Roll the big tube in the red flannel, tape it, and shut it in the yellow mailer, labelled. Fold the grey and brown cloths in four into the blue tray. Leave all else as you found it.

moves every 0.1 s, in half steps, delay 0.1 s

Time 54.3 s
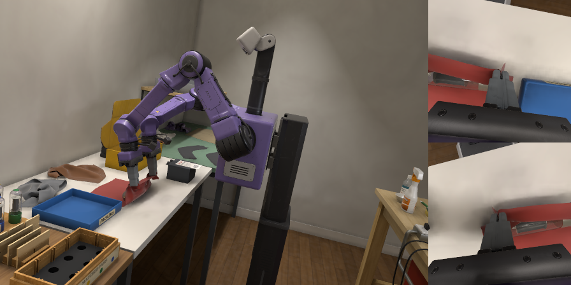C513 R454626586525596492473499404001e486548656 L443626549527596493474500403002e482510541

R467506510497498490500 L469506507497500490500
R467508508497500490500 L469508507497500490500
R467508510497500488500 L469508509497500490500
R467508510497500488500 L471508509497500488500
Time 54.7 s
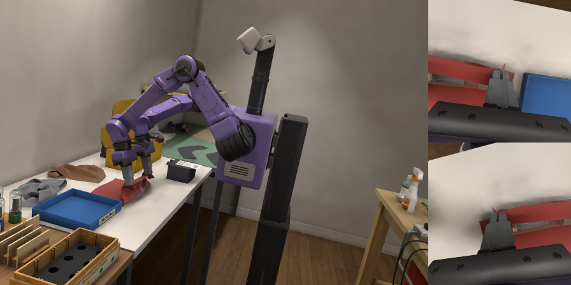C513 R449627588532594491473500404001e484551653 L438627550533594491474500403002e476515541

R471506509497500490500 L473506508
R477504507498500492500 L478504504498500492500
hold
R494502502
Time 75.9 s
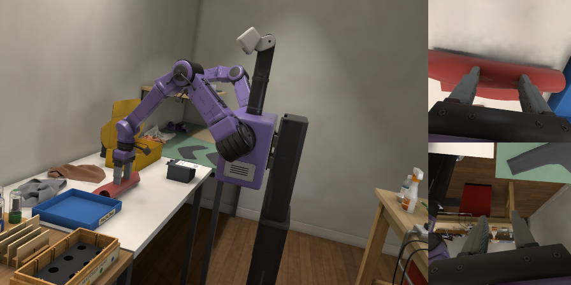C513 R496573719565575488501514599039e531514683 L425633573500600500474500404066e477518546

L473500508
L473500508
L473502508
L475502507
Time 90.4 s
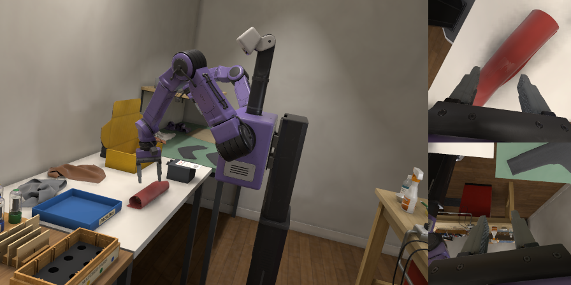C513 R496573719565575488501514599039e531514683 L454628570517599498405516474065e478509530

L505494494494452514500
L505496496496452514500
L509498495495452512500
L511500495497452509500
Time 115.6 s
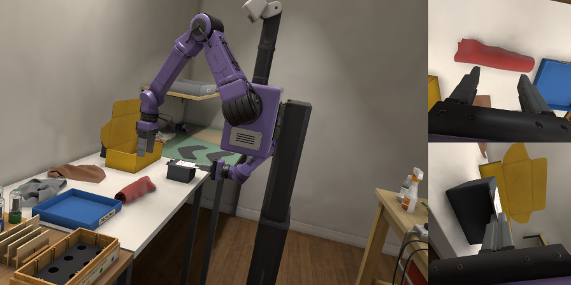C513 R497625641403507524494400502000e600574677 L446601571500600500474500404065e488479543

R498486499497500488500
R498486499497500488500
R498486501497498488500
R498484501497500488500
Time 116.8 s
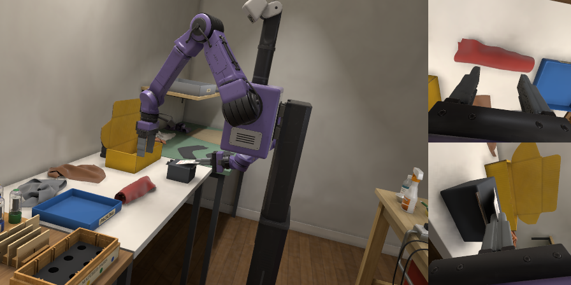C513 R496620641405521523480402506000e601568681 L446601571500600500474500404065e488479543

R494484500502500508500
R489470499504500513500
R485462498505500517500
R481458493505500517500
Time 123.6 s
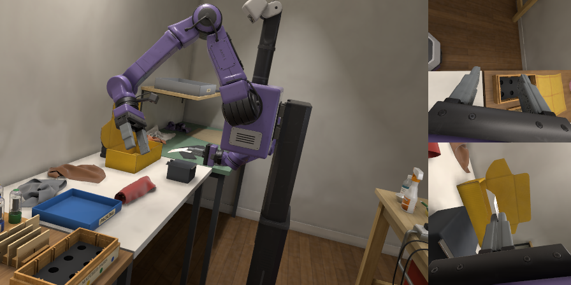C513 R485605631403500523500400500000e597580673 L455573486545571446456465417065e488474530

L570412406487488462500e509490481
L574408413487486462500e511490480
L576406419489484462500
L580404426491482461500
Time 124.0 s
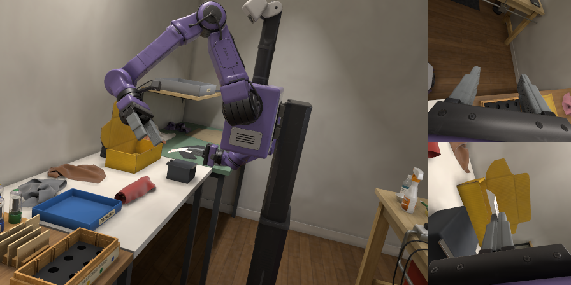C513 R485605631403500523500400500000e597580673 L466560471560558444455467417065e489472527

L583402434492480461500
L587398441494480460500
L588396447496478459500
L591394454498476459500
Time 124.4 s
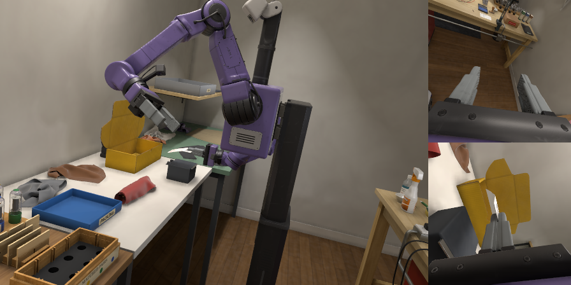C513 R485605631403500523500400500000e597580673 L478546460575542449457473414065e491471526

L591394463501474460500
L591394471503472460500e500504515
L591394477505470461500e496504516
L592394485507470460500
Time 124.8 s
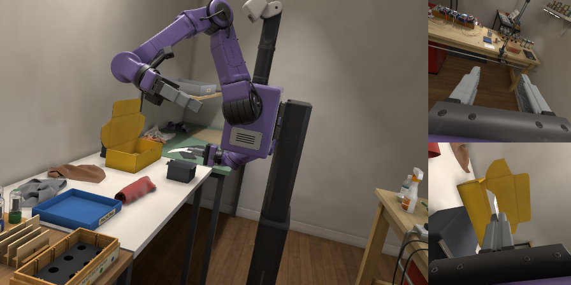C513 R485605631403500523500400500000e597580673 L494528453589523461465482408065e493471527

L589394492510468462500
L585398500510468464500
L582402503511466467500
L571414506510470472500e490508509
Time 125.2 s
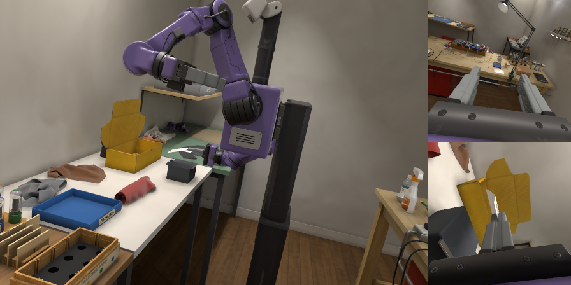C513 R485605631403500523500400500000e597580673 L506514452597509475476492403065e493471527

L556432506510476476500e488508510
L533456505
L516476504503492491500
hold
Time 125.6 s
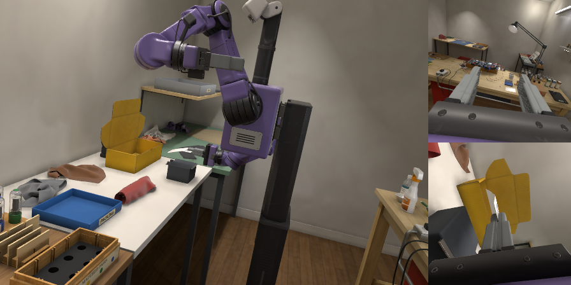C513 R485605631403500523500400500000e597580673 L515503452599497489489499401065e492471529

hold
hold
L482514497503504503500
L461530495509510508500
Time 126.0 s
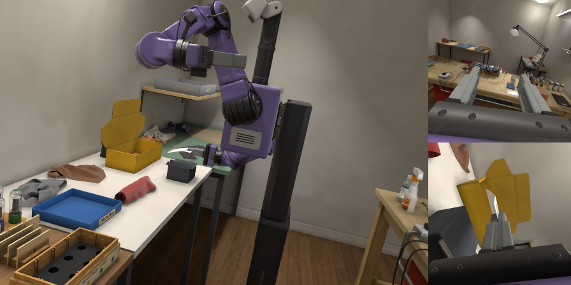C513 R485605631403500523500400500000e597580673 L516501452599495491491500400065e492472529

L428556490515520514500
L402576487520526519500
L385590486523530522500e482506474
L380598490526532524500
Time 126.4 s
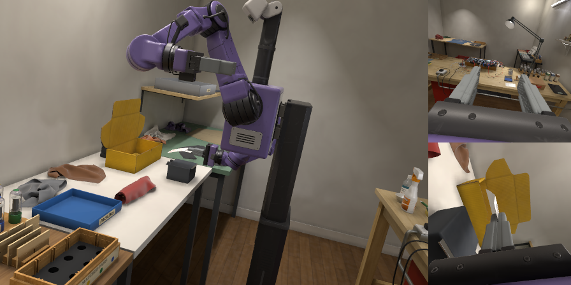C513 R485605631403500523500400500000e597580673 L508508451599501483483505402065e490472528

L380604498528530525500
L383608507530530524500
L386610515532530524500
L385610521532530524500e475512466
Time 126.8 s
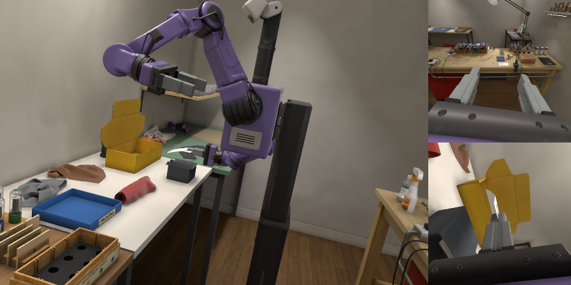C513 R485605631403500523500400500000e597580673 L490523450594516469466515407065e486474523

L387612527534530523500e477514463
L392614536533528521500e474516462
L397614545535526521500
L399614553537526520500
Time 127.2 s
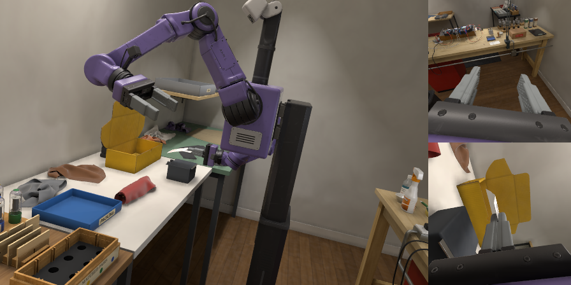C513 R485605631403500523500400500000e597580673 L472540454585533459450526417065e482476519

L400612557538526522500
R500500500 L402614562538526522500
L406610570540524522500
L411608581539522520500
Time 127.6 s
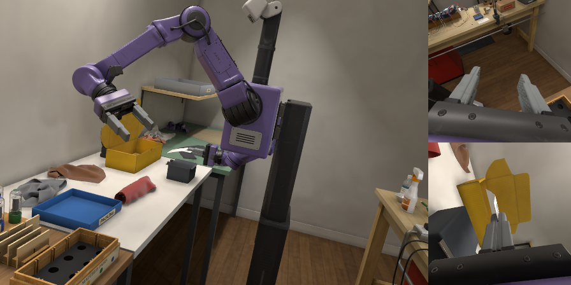C513 R485605631403500523500400500000e597580673 L457557462575549456437535431065e477480514

L414604590541520519500
L418604595542520521500
L419602599542520521500
L421600600542520521500
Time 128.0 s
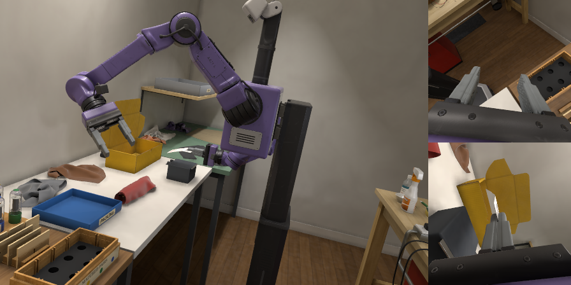C513 R485605631403500523500400500000e597580673 L443573475565565460426541446065e472485511

L424594610544518520500
L428586617544516520500
L431580625546514522500
L434578628546514522500
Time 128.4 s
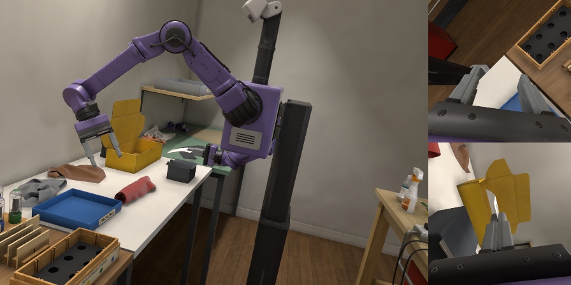C513 R485605631403500523500400500000e597580673 L431588491554578470417543463065e467492509

L435574632546514522500
L435568634546512522500
L436558638546510522500
L440548643547508524500
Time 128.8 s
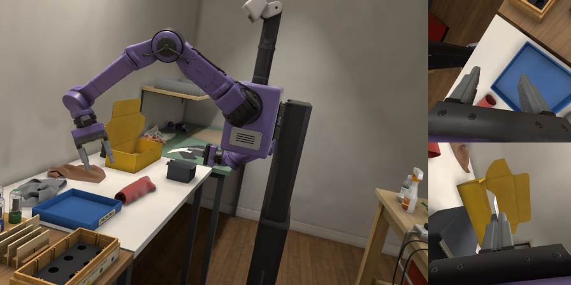C513 R485605631403500523500400500000e597580673 L422600510544589486411541480065e462498508

L443542644549506523500
L443536646549504523500
L443528646549502523500
L442518642547500524500
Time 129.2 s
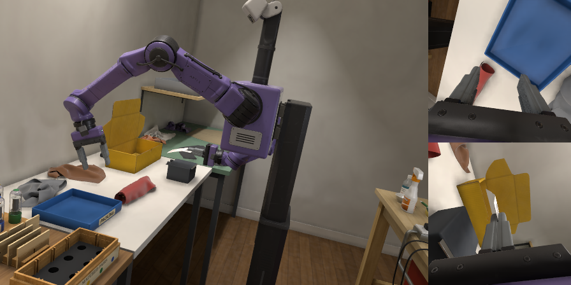C513 R485605631403500523500400500000e597580673 L413607532533594507406534493065e459505509

L442508642547498524500
L443500640547496524500
L443494638549496523500
L442488636549494523500
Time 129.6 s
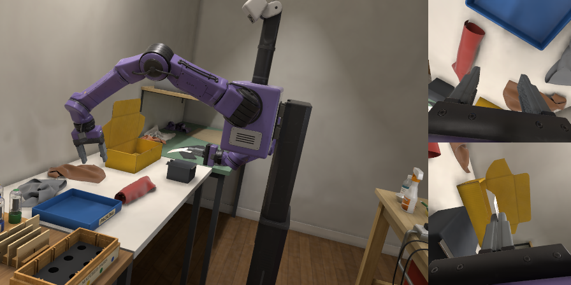C513 R485605631403500523500400500000e597580673 L404609554522593530403523499065e456512510

L439478626547490524500
L437466617547486524500
L434458609547484524500
L436454602544484522500
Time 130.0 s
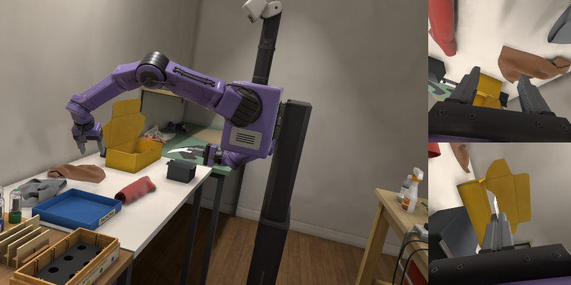C513 R485605631403500523500400500000e597580673 L395607574510585552401512500065e454518511

L443458588539484520500
L454466570532488516500
L469478545
L484488524
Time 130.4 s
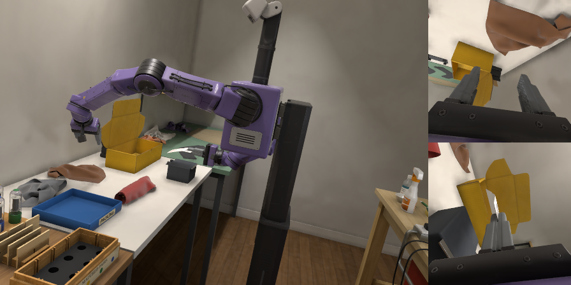C513 R485605631403500523500400500000e597580673 L386600588497572569400502494065e453523512

L493494511505498503500
hold
hold
hold
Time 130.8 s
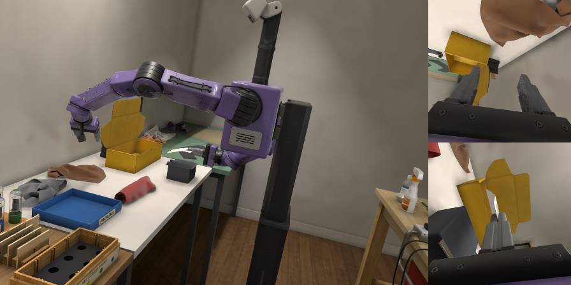C513 R485605631403500523500400500000e597580673 L384599591494569572400500492065e452525513

R503502503 L513506494494502500503
R506504507499500498500 L526512488487506500505
R512508513 L546520480479512500500
R516510518499500496500 L563528473471516500500
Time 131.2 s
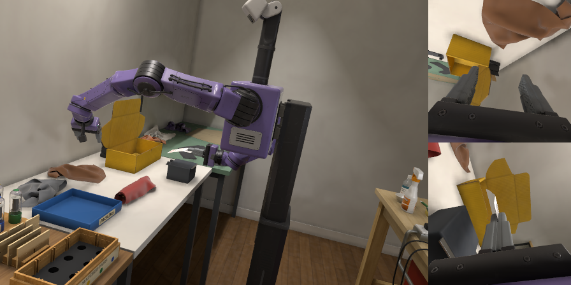C513 R486606632403500523500400500000e597580674 L386600590495571570400500493070e452524512

R519514522499500496500 L574534468466520500500
R519514523498500494500 L578536467465520500505
R519516523 L579536464462522499500
R519514523499500496500 L578536462462522499500
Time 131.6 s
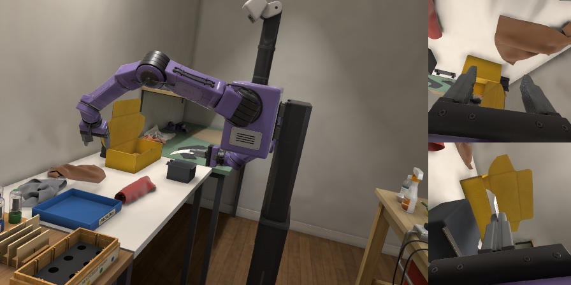C513 R488608635403503523497400501000e597577677 L397605586501582558400499503075e454517513

R519516523499502496500 L578536462462522499500
R519514523499502496500 L579536464462522499503
R519514523498500494500 L582538465463518501500
R519516522498500494500 L583540469466516504500
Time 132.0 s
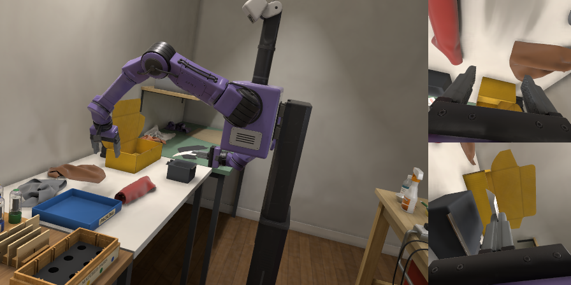C513 R491610638403505523495400502000e597573681 L409610580507591540401501515078e456509516

R517520516498500492500 L584542475466512506500
R516526512499500490500 L586544479469510507500
R515530508499502490500 L584546481469508509500
R514532506497502488500 L584546479469508509500
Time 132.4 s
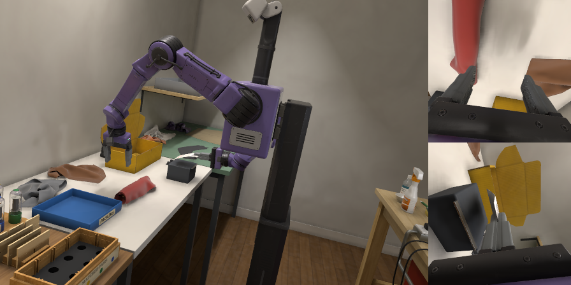C513 R494613641403509523491400503000e597569684 L421617576506597523402502521078e460503524

R511534503497500490500 L584546481469508509500
R511534501497500490500 L584544479471508509500
R508530500497500490500 L572538481475506507500
R506524498498500492500 L558530483479506506500
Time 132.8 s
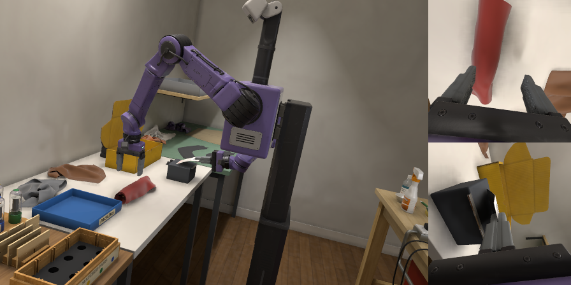C513 R496618642404515523486401504000e597569684 L434624574502600508403500524078e465498537

L536518489
R499508498 L519510494
hold
hold
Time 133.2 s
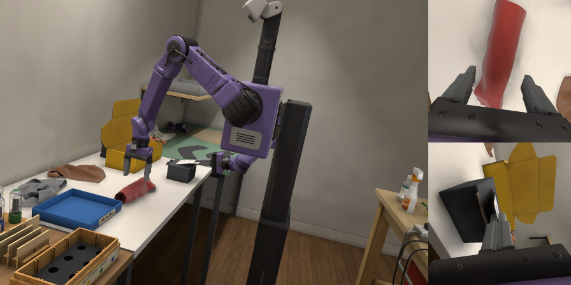C513 R496621641404517523483401505000e597569684 L440627572500600500404500527078e470498546

R500500500
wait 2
R502502499
R502504499501500502500
R502510499502500506500
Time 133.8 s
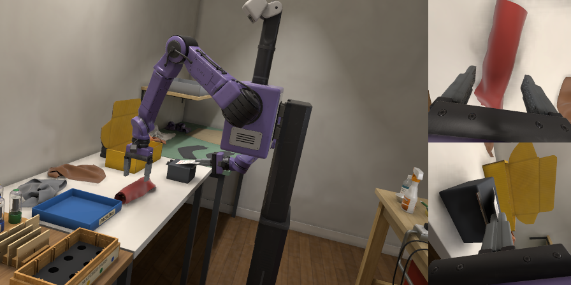C513 R496621641404517523483402505000e597570684 L440627572500600500404500527078e470498546

R502512499502500508500
R502516499503500510500
R502514499503500510500
R502516499503500512500
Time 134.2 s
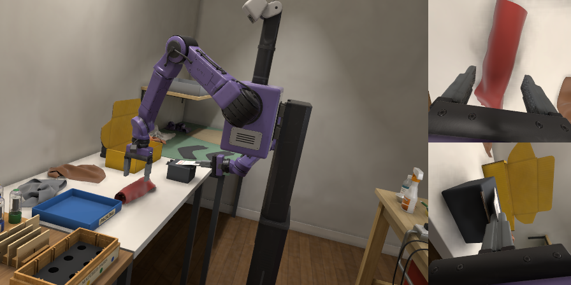C513 R497623641404513523487401504000e597571682 L440627572500600500404500527078e470498546

R502514499504500513500
R502514499504500513500
R502514499505500515500
R500512500504500513500
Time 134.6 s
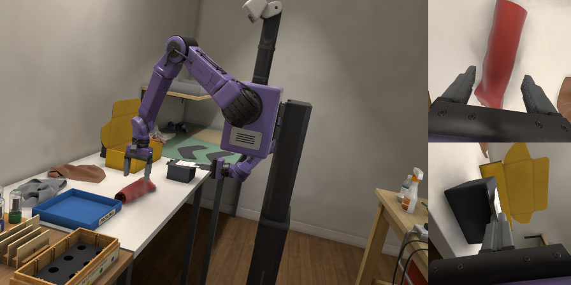C513 R497625641403506524494400502000e597574680 L440627572500600500404500527078e470498546

R500510500503500512500
L499500498
hold
L500500500
